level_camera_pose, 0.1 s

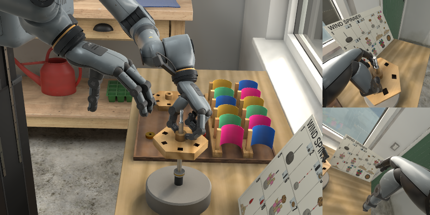R -70 433 833, 21 98 -7, 93 -22 -29, 96, tips 17 -13 122, 29 106 123, 6 107 125, -18 107 121. L 64 628 1040, -34 89 -32, -81 -10 58, 11, tips 17 -26 108, 25 -63 110, 6 -45 64, -14 -42 56. Base. Camera 812, 1 47 88, 100 -2 0
R483608458521598493593478471096t500500500i500500500m500500500r500500500 L516657510466589468419490558011t500500500i500500500m500500500r500500500 B500500500

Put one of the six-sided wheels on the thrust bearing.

L516668510466589468419490558000t503491495i499511494r500501501
